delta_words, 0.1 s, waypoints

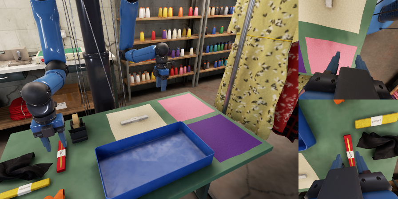R -358 457 465, 0 100 1, -91 0 -41, 43. L 68 426 915, 0 100 0, -42 0 91, 50. Base. Camera 548, 0 49 87, 100 1 0

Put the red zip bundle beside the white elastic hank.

R down 2 tipaway 0 open 1 L down 1 tipaway 0 B500500500
